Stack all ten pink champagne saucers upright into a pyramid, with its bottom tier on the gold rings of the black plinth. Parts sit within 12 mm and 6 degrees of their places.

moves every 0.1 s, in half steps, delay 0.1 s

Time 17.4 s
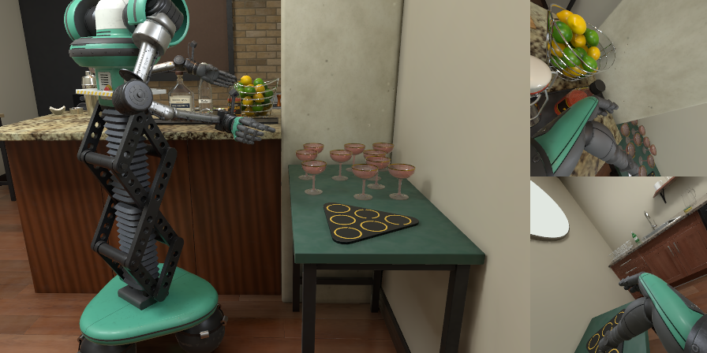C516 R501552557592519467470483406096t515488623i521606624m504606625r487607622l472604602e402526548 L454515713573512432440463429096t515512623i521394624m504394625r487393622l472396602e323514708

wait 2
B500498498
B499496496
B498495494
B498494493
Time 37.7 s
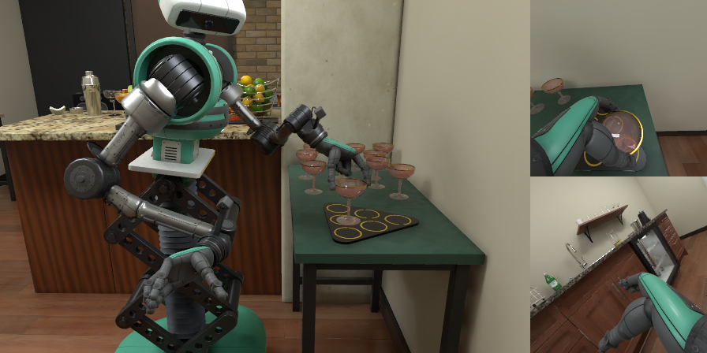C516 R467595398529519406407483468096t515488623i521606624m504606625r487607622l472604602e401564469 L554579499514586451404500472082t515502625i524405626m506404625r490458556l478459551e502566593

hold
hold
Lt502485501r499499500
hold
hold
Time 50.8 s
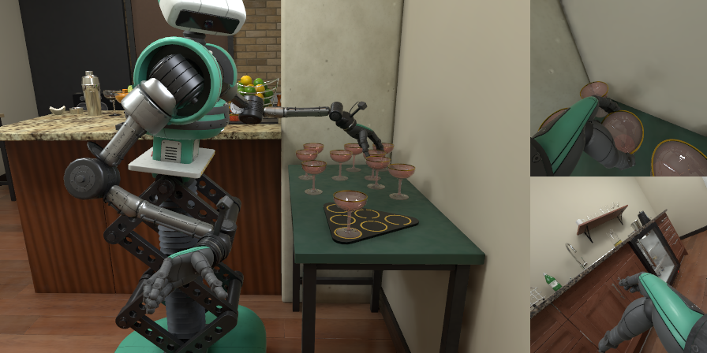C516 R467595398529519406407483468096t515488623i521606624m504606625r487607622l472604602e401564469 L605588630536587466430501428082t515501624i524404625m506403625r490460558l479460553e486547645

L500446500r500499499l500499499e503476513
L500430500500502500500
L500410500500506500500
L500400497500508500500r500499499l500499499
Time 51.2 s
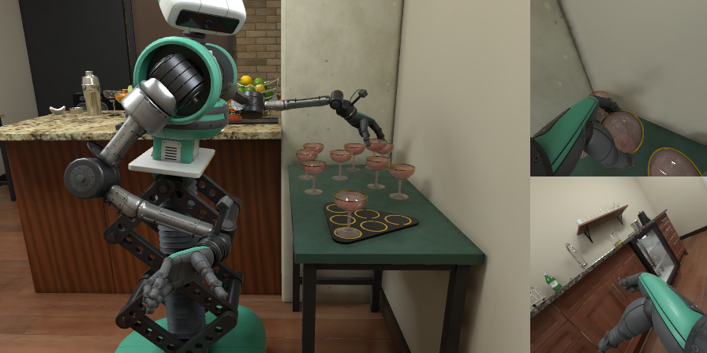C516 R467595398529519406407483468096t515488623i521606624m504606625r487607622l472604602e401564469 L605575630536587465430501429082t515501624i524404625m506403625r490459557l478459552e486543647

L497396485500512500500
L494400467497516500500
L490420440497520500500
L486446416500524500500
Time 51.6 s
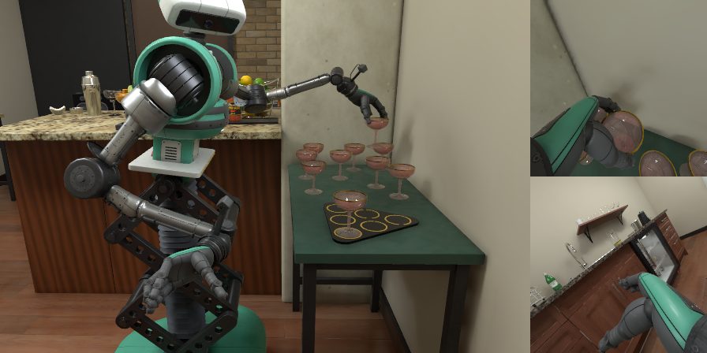C516 R467595398529519406407483468096t515488623i521606624m504606625r487607622l472604602e401564469 L604553624532586461423500436082t515501624i524404625m506403625r490458556l478458551e489537648

L481474402500528500500t502482500r499499499
L481494397500530500500e514504489
L481506394500528500500e513508487
L481508394498528499500
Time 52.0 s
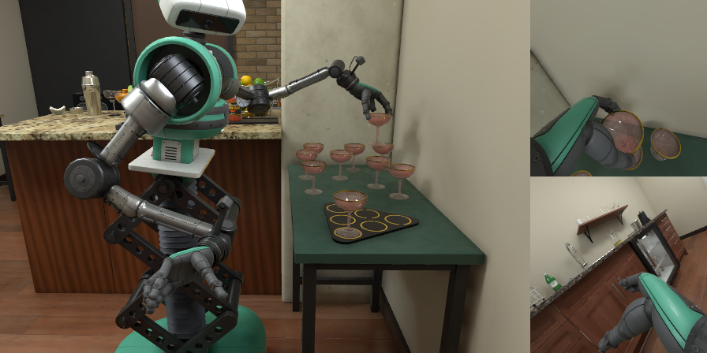C516 R467595398529519406407483468096t515488623i521606624m504606625r487607622l472604602e401564469 L599549603524587456412500453082t515500624i524404625m506403625r490457556l478458551e492537646

L481510394497528500500
L479510395499530502500
L481510397500530500500
L482510395500528500500
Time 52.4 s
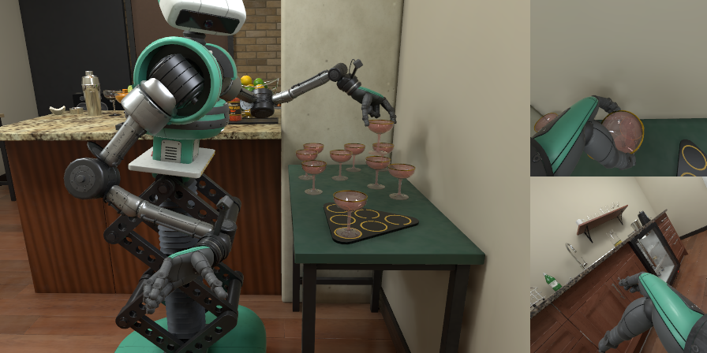C516 R467595398529519406407483468096t515488623i521606624m504606625r487607622l472604602e401564469 L594552580513586451403500474082t515500624i524404625m506403625r490457556l478458551e496541641

L481510394500528500500
L481510394498528499500
L481514394498528499500e527510460
L481516397500528500500
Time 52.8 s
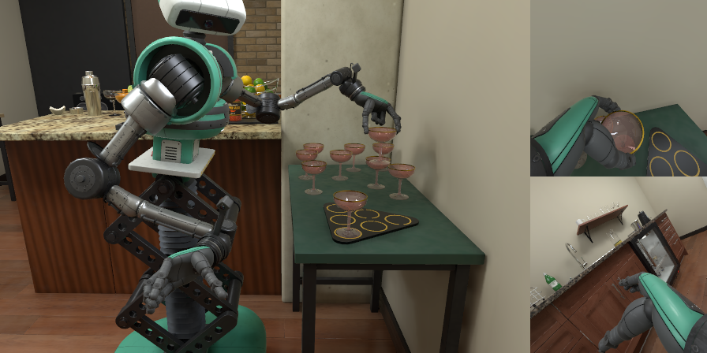C516 R467595398529519406407483468096t515488623i521606624m504606625r487607622l472604602e401564469 L589554556503586449400500495082t515500624i524404625m506403625r490457556l478458551e502545633

L481520397499528502500
L481528397499526502500
L481540402498522499500
L482548408498518499500
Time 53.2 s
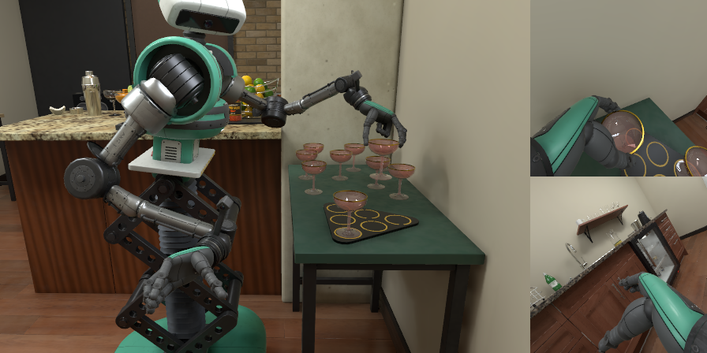C516 R467595398529519406407483468096t515488623i521606624m504606625r487607622l472604602e401564469 L584560534492586450401499515082t515500624i524404625m506403625r490457556l478458551e508547622

L482554418500514500500
L486554429500508500500
L489548444500504500500
L490538458
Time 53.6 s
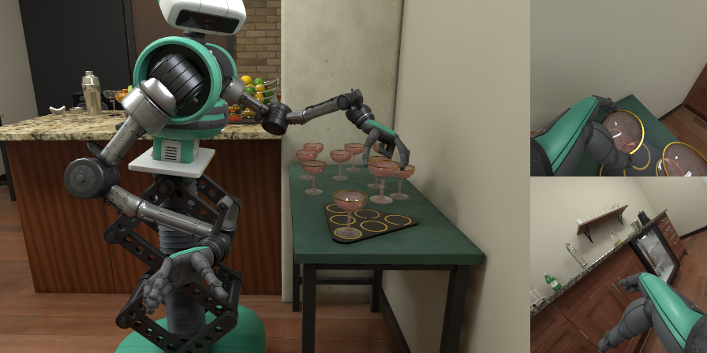C516 R467595398529519406407483468096t515488623i521606624m504606625r487607622l472604602e401564469 L581572517487586451403499524082t515500624i524404625m506403625r490457556l478458551e510552611

L493528474498502499500
L495518483
L499510494
hold
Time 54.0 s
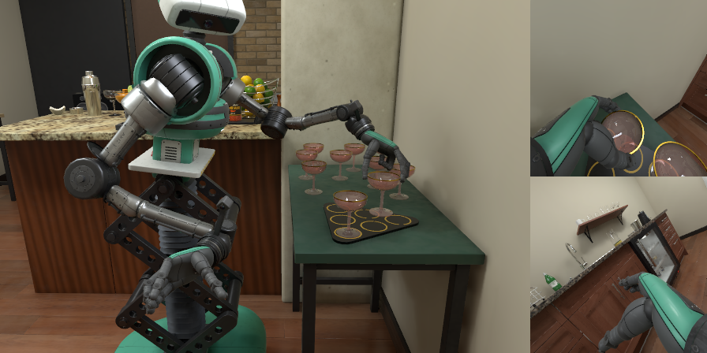C516 R467595398529519406407483468096t515488623i521606624m504606625r487607622l472604602e401564469 L579577511487586450403500526082t515500624i524404625m506403625r490457556l478458551e510554606

hold
hold
L494504498e501498506
L487510494
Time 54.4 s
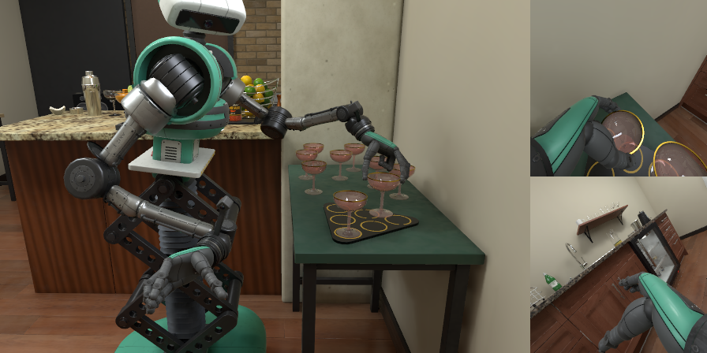C516 R467595398529519406407483468096t515488623i521606624m504606625r487607622l472604602e401564469 L579578511487586450403500526082t515500624i524404625m506403625r490457556l478458551e510555606

L482516493
L482518493
L485520493
L488522496
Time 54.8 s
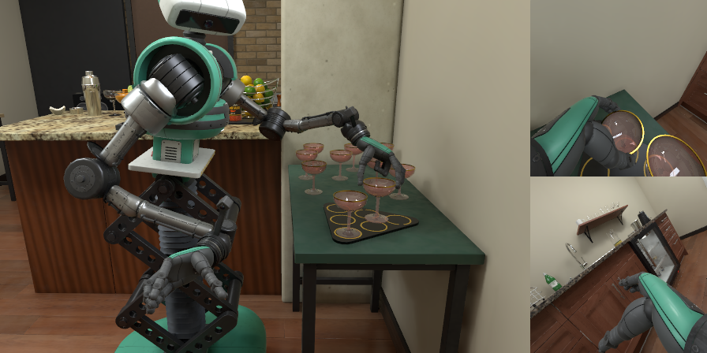C516 R467595398529519406407483468096t515488623i521606624m504606625r487607622l472604602e401564469 L576582509487586450403500525082t515500624i524404625m506403625r490457556l478458551e508556607

L494522498
L497516500501498498500
L498510499
L500506500
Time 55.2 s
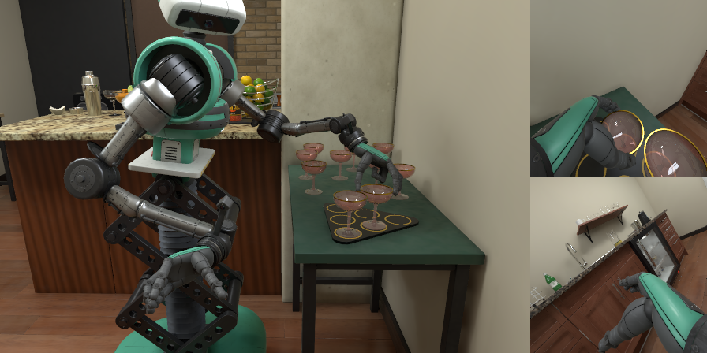C516 R467595398529519406407483468096t515488623i521606624m504606625r487607622l472604602e401564469 L574586509488586450403500525082t515500624i524404625m506403625r490457556l478458551e507558607

L500502500
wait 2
Lt501491501i499505501m500503500
L500498500t499500500i500500501m500500501
Lt500501500i500499500m500499500
Lt500501500i500499500m500499500
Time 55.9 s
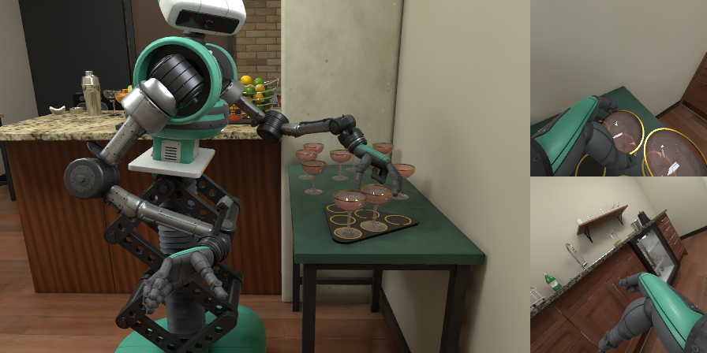C516 R467595398529519406407483468096t515488623i521606624m504606625r487607622l472604602e401564469 L574586509488586450403500525085t515502624i524402626m506402626r490457556l478458551e506558607

Lt500501500i500498500m500498500
Lt500502500i500497500m500497500
Lt500509499i500493499m500492500r500501504l500501503
Li500496499m500494499
Lt500504500m500498500r500502507l501502506
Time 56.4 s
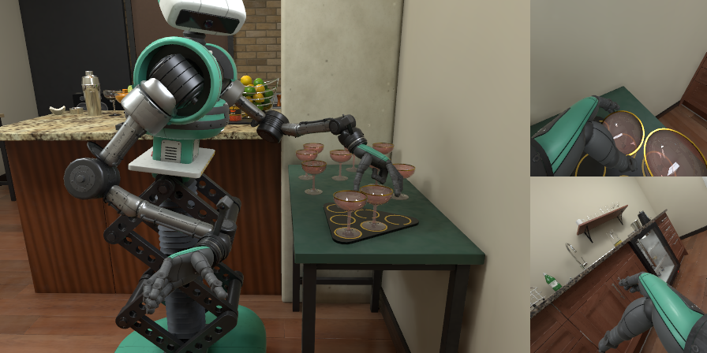C516 R467595398529519406407483468096t515488623i521606624m504606625r487607622l472604602e401564469 L575586509488586450403500525096t515509623i524396625m506396626r490458558l478459552e506558607

L500498500l501501503
L500490503t500501500i500498500m500499500r500499503
L502480507r500500502l500500502
L510470519r500500502
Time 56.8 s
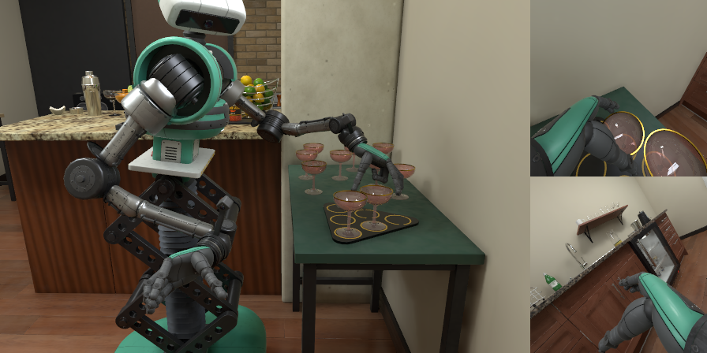C516 R467595398529519406407483468096t515488623i521606624m504606625r487607622l472604602e401564469 L575585509488586450403500525096t515512623i524394624m506395625r490459563l478460556e507558607

L519466534
L528468551499498502500r500501501l501500502
L537472566499492502500r500501501
L540478574500482500500
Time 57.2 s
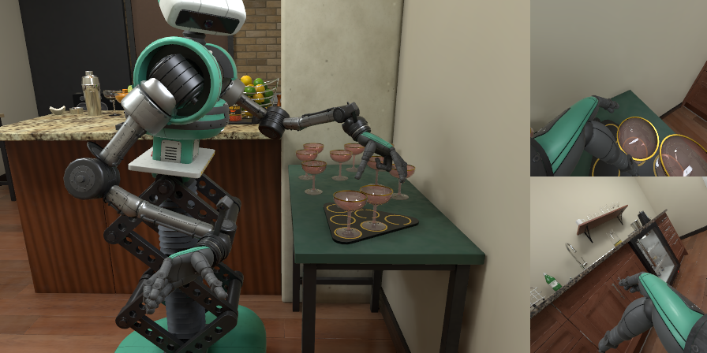C516 R467595398529519406407483468096t515488623i521606624m504606625r487607622l472604602e401564469 L580578518488586450403500523096t515512623i524394624m506394625r490460565l479461559e508555611

L542482578500472500500e492488535
L539488576500466500500e492490532
L537490569500464500500
L534494566500466500500
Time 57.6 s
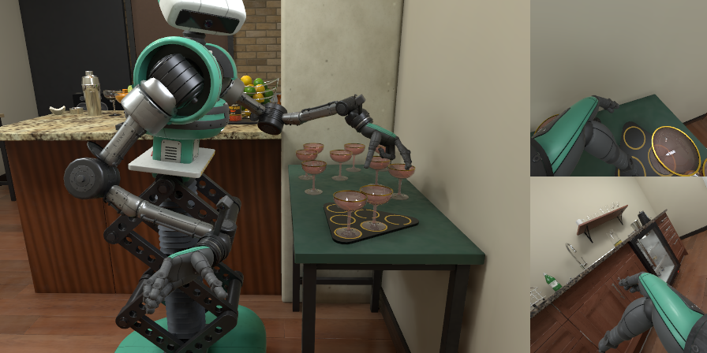C516 R467595398529519406407483468096t515488623i521606624m504606625r487607622l472604602e401564469 L589575534499586448400500502096t515513623i524394624m506394625r490460566l479461560e506553618

L534494566500466500500
L534498566502464501500
L537500566502464501500
L537502566500464500500
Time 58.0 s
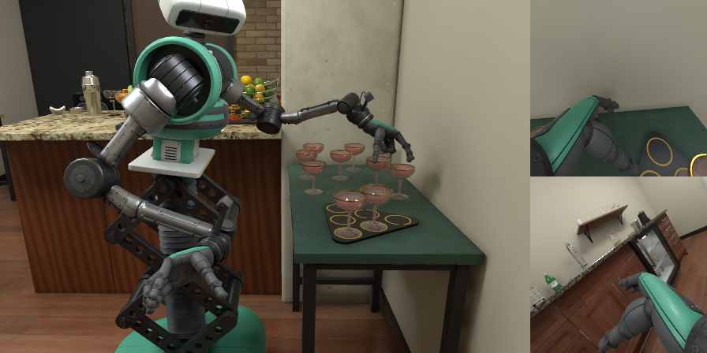C516 R467595398529519406407483468096t515488623i521606624m504606625r487607622l472604602e401564469 L597574549512586450403500475096t515513623i524394624m506394625r490460566l479461560e505553621

L537504566500466500500
L537506566503468500500
L537510566503472500500
L532512559500480500500e503492505
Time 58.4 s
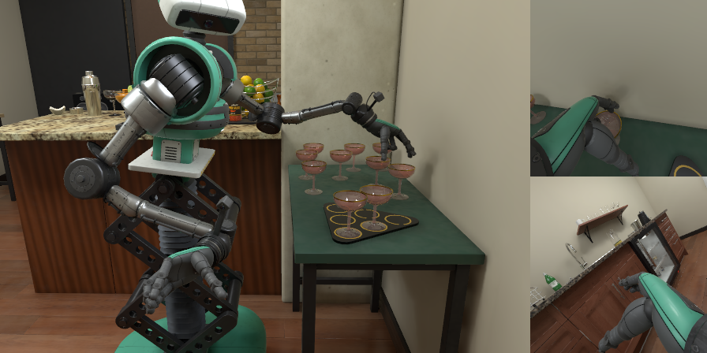C516 R467595398529519406407483468096t515488623i521606624m504606625r487607622l472604602e401564469 L606575564524586455412500452096t515513623i524394624m506394625r490460566l479461560e504553622

L526514550500488500500
L519512536501494498500
L514510524
L507506513500498500500
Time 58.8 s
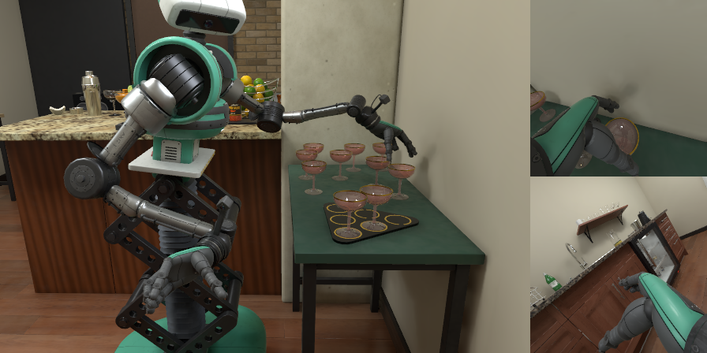C516 R467595398529519406407483468096t515488623i521606624m504606625r487607622l472604602e401564469 L612578573528586457416500445096t515513623i524394624m506394625r490460566l479461560e505552623

hold
hold
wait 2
L500508500
L500520500
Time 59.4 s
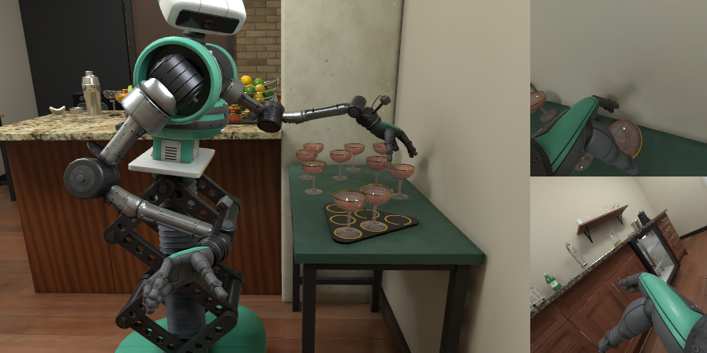C516 R467595398529519406407483468096t515488623i521606624m504606625r487607622l472604602e401564469 L613578574528586457417500444096t515513623i524394624m506394625r490460566l479461560e505552623

L500528500502500501500
L500532500
L501530498
L500526497t500497501i500506501m500503500
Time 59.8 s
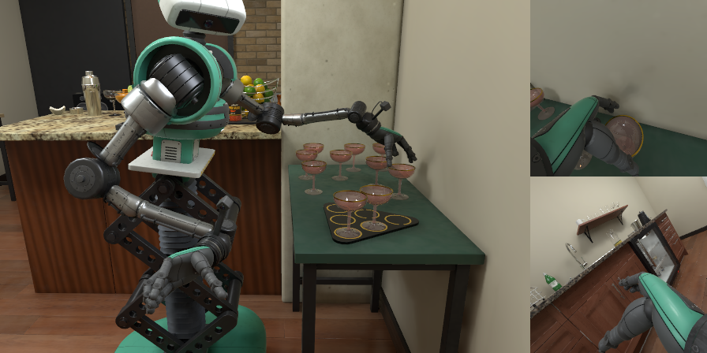C516 R467595398529519406407483468096t515488623i521606624m504606625r487607622l472604602e401564469 L613584575528586458417500444096t515513623i524394624m506394625r490460566l479461560e504553622

L500518500t500492501i500512501m500509500
L499512502t500488501i500515501m500513500
Lt500489500i500505500m500513500
Lt500499500i499500500m500499500
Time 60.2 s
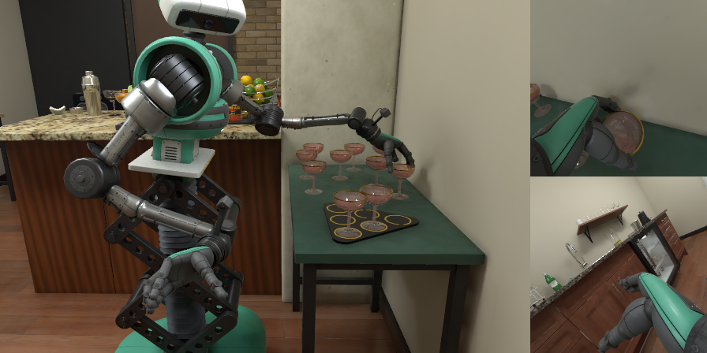C516 R467595398529519406407483468096t515488623i521606624m504606625r487607622l472604602e401564469 L613588574528586458417500444086t515505624i524405625m506403625r490460566l479461560e503554621

L500500500t500494502i499503501m500500501r500500499l500500499
Lt499487503i499508502m500504501r500500497l500500497
Lt499485502i499509501m500507500
Lt499485502i499510501m500507500r500500497l501500497
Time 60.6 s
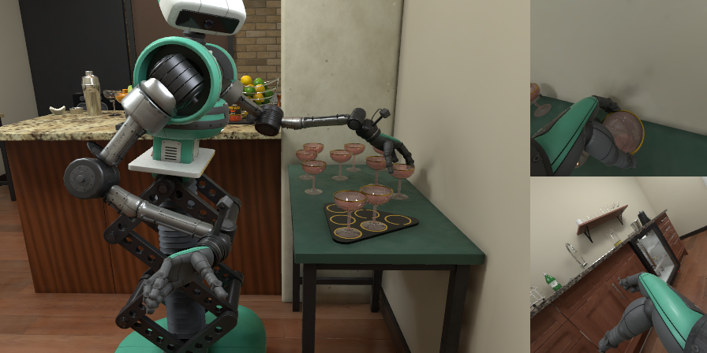C516 R467595398529519406407483468096t515488623i521606624m504606625r487607622l472604602e401564469 L613589574528586458417500444084t516503625i524405626m506403626r490460565l479461558e503555621

Lt500485501r500500497
Ll501499498
L500500500r500500497l500500498
L498494499
L494488495r500499497l500500498
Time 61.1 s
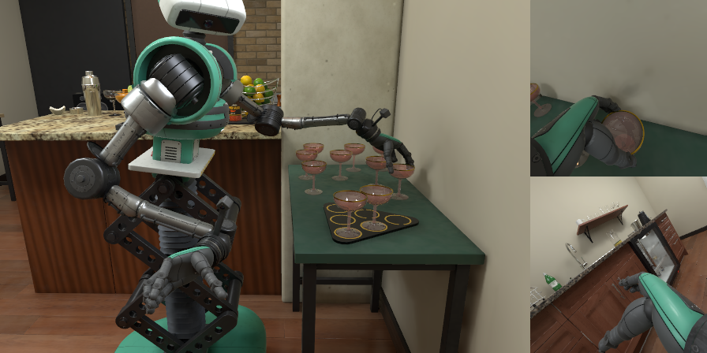C516 R467595398529519406407483468096t515488623i521606624m504606625r487607622l472604602e401564469 L613589574528586458417500444082t515502625i524405626m506404626r490460560l479460554e503554621

L484480487
L472476477
L458476466r500499499l500499499e490504512
L446480456500502500500e486506511
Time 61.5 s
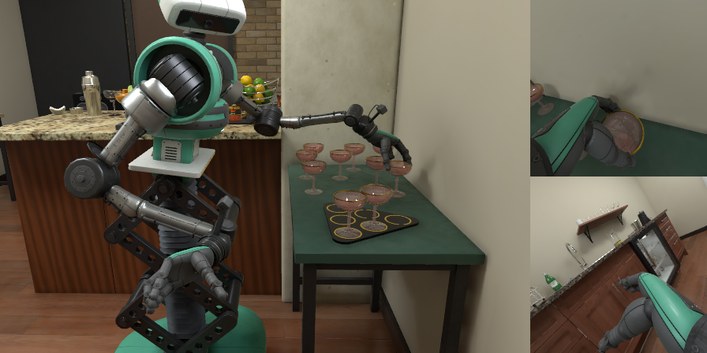C516 R467595398529519406407483468096t515488623i521606624m504606625r487607622l472604602e401564469 L608585571528586458417500444082t515502625i524405626m506404626r490459558l479460552e502555622

L433482446500504500500e482512509
L424484438500508500500r500499499l500499499e482514506
L419488434500510500500e482516503
L419488432499510502500e484514497
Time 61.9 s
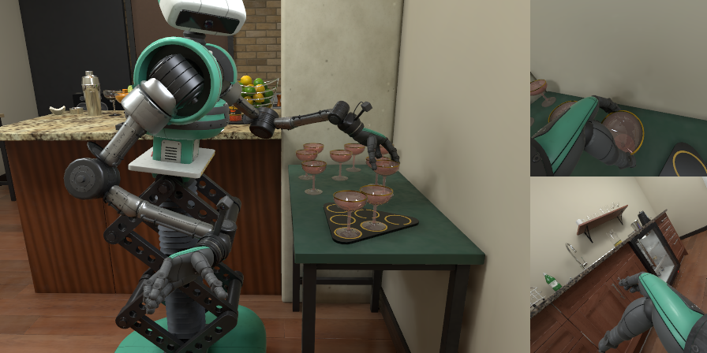C516 R467595398529519406407483468096t515488623i521606624m504606625r487607622l472604602e401564469 L593581559527586457415500447082t515502625i524405626m506404626r490458557l478458551e499557624

L419490432499510502500r499499499e488514493
L419492432499512502500
L418492433499512502500
L419494434502510501500
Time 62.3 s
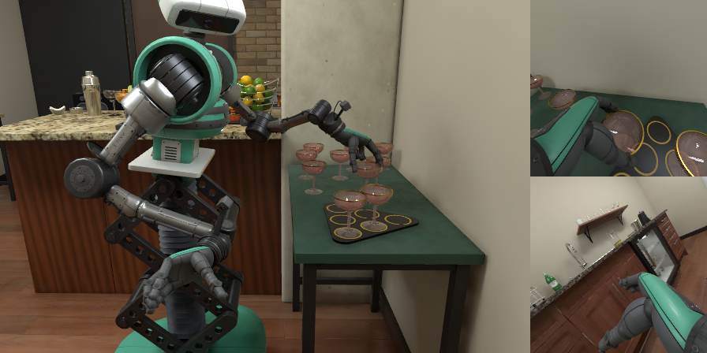C516 R467595398529519406407483468096t515488623i521606624m504606625r487607622l472604602e401564469 L575579544523586454411500454082t515502625i524405626m506404626r490457556l478458551e495561623

L424494438502510501500
L430496440499508502500e501514477
L441498449499506502500
L452498461
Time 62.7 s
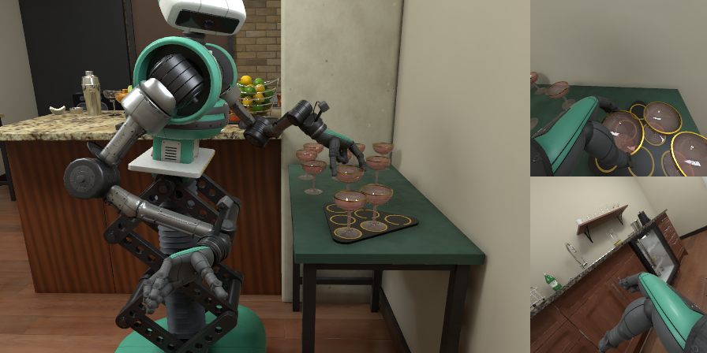C516 R467595398529519406407483468096t515488623i521606624m504606625r487607622l472604602e401564469 L558578531520586453409499460082t515502625i524405626m506404626r490457556l478458551e494565619

L466500472
L478502482
L489502491
hold
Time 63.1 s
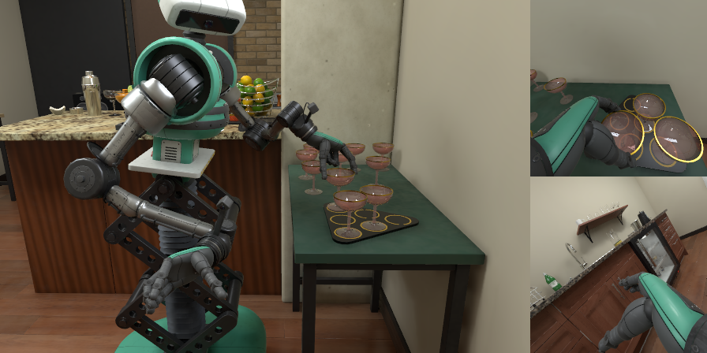C516 R467595398529519406407483468096t515488623i521606624m504606625r487607622l472604602e401564469 L552579526519586453408499460082t515502625i524405626m506404626r490457556l478458551e494567615

hold
L504504495
L506510489
L510514485
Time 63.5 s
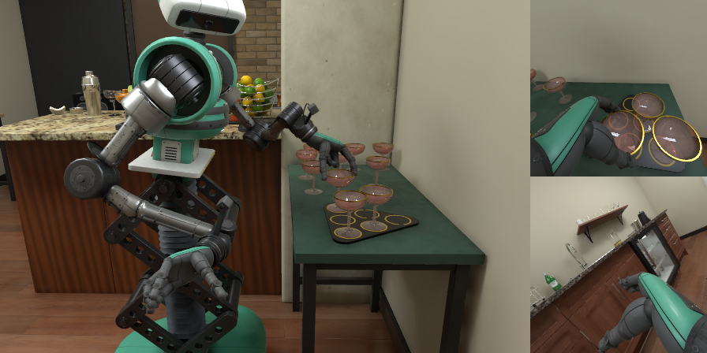C516 R467595398529519406407483468096t515488623i521606624m504606625r487607622l472604602e401564469 L552579525519586453408499460082t514502625i524405626m506404626r490457556l478458551e494567614

L511516483497500500500
L509518486
L506520492t502485502
L504518495
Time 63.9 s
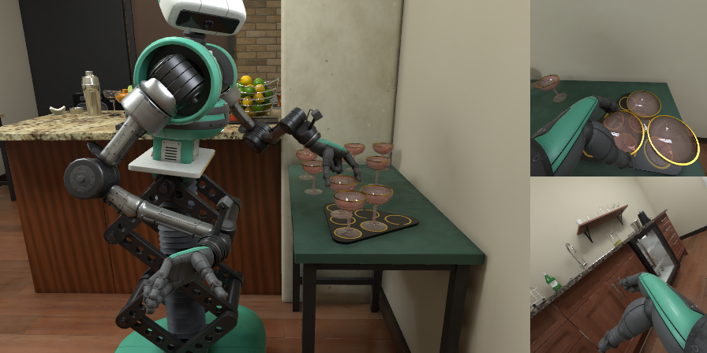C516 R467595398529519406407483468096t515488623i521606624m504606625r487607622l472604602e401564469 L554583522519586452408498460082t515502625i524405626m506404626r490457556l478458551e494568611

L503514497
L501508498
L500504500
L499502502
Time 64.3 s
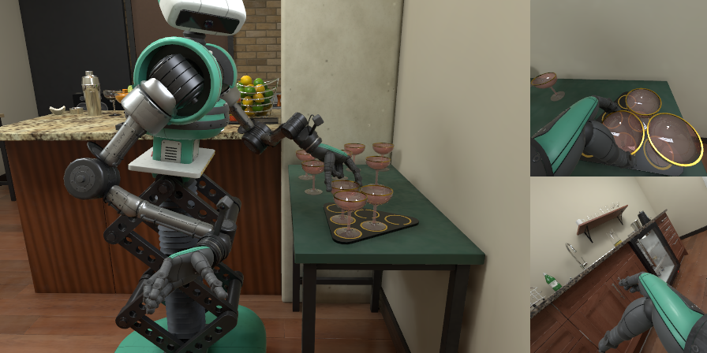C516 R467595398529519406407483468096t515488623i521606624m504606625r487607622l472604602e401564469 L555586521519586452408498460082t515502625i524405626m506404626r490457556l478458551e493569611

hold
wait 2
L500500500t500493501i500505501m500503500
L500498500t500499500i500500501m500500501
Lt500501500i500499500m500499500
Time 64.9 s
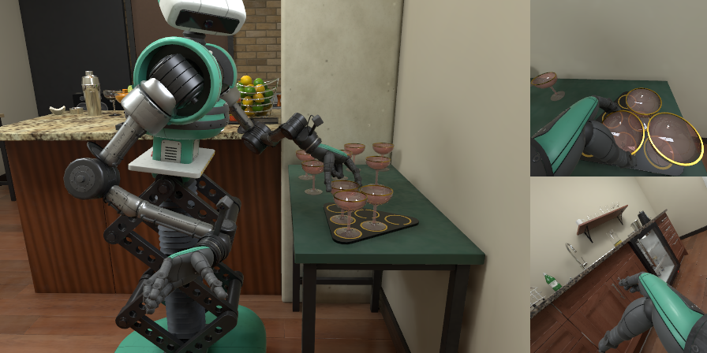C516 R467595398529519406407483468096t515488623i521606624m504606625r487607622l472604602e401564469 L554586521519586452408498460083t516503625i524405626m506404626r490457556l478458551e493569611

Lt500501500i500499500m500498500
Lt500502500i500498500m500498500
Lt500502500i500497500m500497500
Lt500505499i500494499m500494500r500500503l501502502
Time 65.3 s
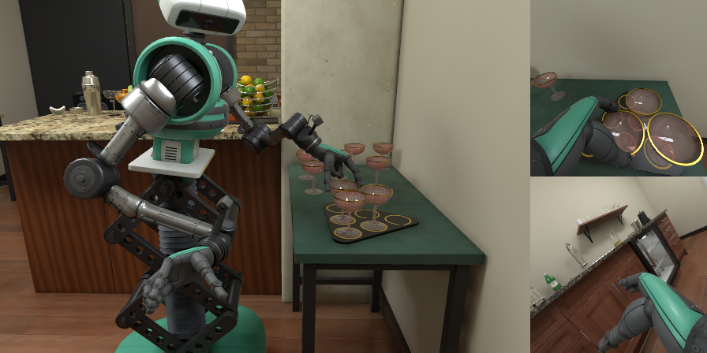C516 R467595398529519406407483468096t515488623i521606624m504606625r487607622l472604602e401564469 L554586521519586452408498460088t515505625i524403626m506402626r490457556l478458551e493569611

Lm500495499r500501504l500501503
L500498500i499496499r500502507l501502506
L500490503t500503499i499497499m500497499l500500504
L502480507m500497500r500500503l500500502e509490508
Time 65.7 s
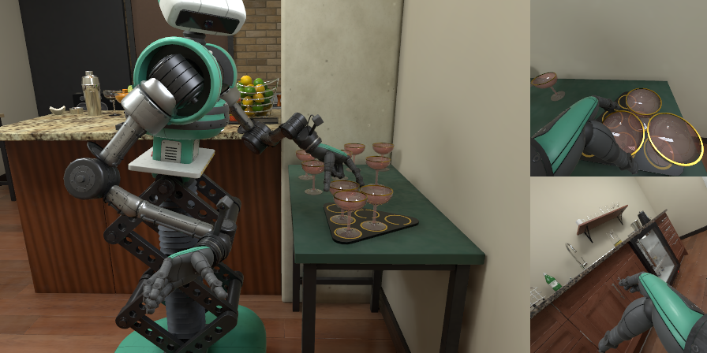C516 R467595398529519406407483468096t515488623i521606624m504606625r487607622l472604602e401564469 L554586521519586452408498460096t515510624i524397625m506396625r490459560l478460555e493569611

L507472523r500500502l500500502
L512470543r500500502
L515472564
L521474582500498500500r500500502l501500501
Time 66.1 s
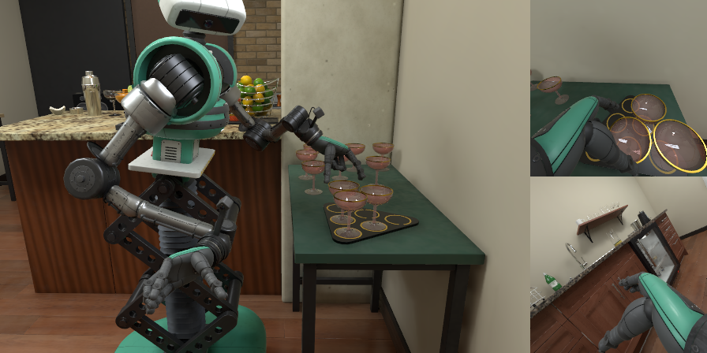C516 R467595398529519406407483468096t515488623i521606624m504606625r487607622l472604602e401564469 L556581526519586452408498460096t515512623i523395624m506393625r490459564l478460558e494567615

L524480597500494500500e479472570
L526486604500490500500e473466574
L527488607500486500500l500501501
L527488607500484500500
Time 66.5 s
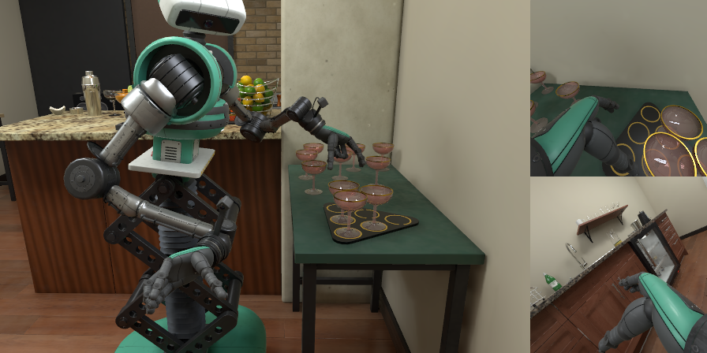C516 R467595398529519406407483468096t515488623i521606624m504606625r487607622l472604602e401564469 L561577546521586453410498457096t515512623i523395624m506393625r490459566l479460559e489561630

L527490607503482500500
L527492607503480500500e471464551
L527494607500478500500e471462548
L525494605500478500500e470464543
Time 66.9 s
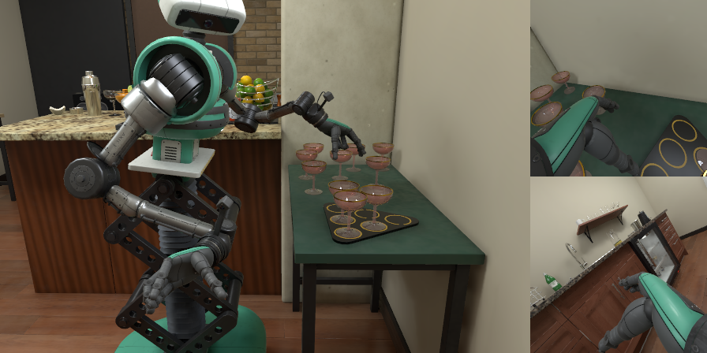C516 R467595398529519406407483468096t515488623i521606624m504606625r487607622l472604602e401564469 L567575570527586457416499445096t515512623i523395624m506393625r490459566l478461560e482554642

L524492607501478498500e471464536
L525494608501478498500e471464533
L527494607500478500500e477464528
L525496605500478500500e481468523
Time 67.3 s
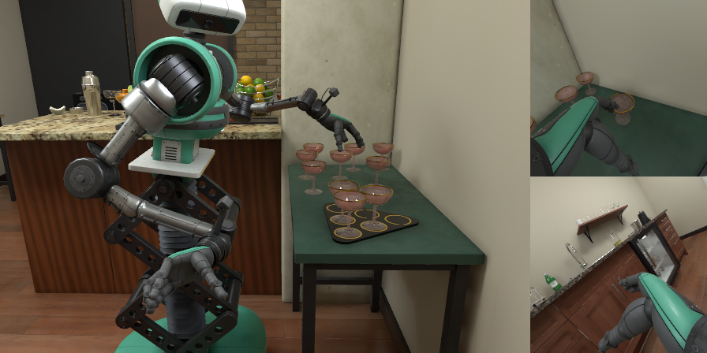C516 R467595398529519406407483468096t515488623i521606624m504606625r487607622l472604602e401564469 L574573593534586462427499432096t515512623i523395624m506393625r490459566l478461560e475546651

L525498605503478500500e485472519
L527500607503478500500e489474514
L527502607500478500500
L525504605500478500500
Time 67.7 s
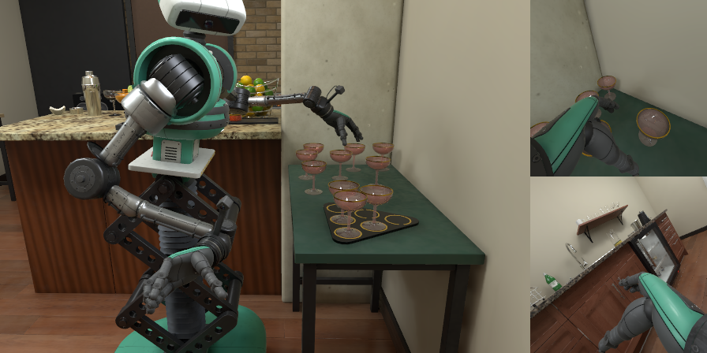C516 R467595398529519406407483468096t515488623i521606624m504606625r487607622l472604602e401564469 L580573617540586469439499421096t515512623i523395624m506393625r490459566l478461560e472539655

L523506604501480498500
L525508605503482500500
L524510600503486500500
L524510591501490498500
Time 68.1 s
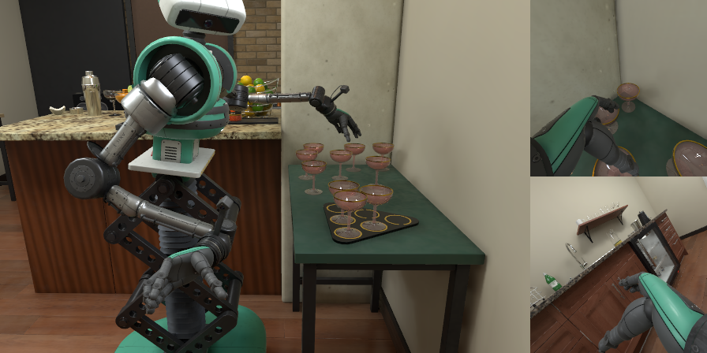C516 R467595398529519406407483468096t515488623i521606624m504606625r487607622l472604602e401564469 L586574640544586475451500413096t515512623i523395624m506393625r490459566l478461560e471537656

L519512578500494500500
L516510562e508498499
L510508544
L507506529501498498500
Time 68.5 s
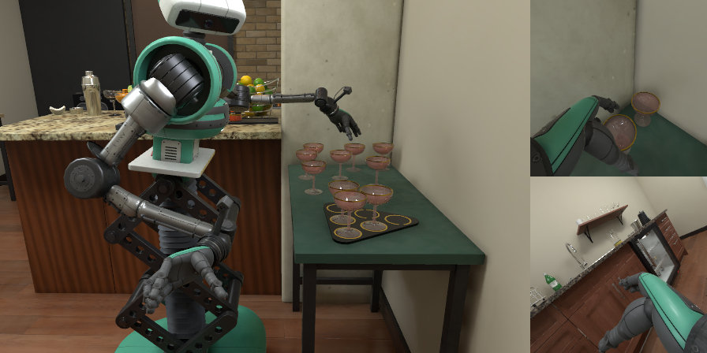C516 R467595398529519406407483468096t515488623i521606624m504606625r487607622l472604602e401564469 L591577658545586477455500411096t515512623i523395624m506393625r490459566l478461560e473537656

L504502514
hold
hold
hold
hold
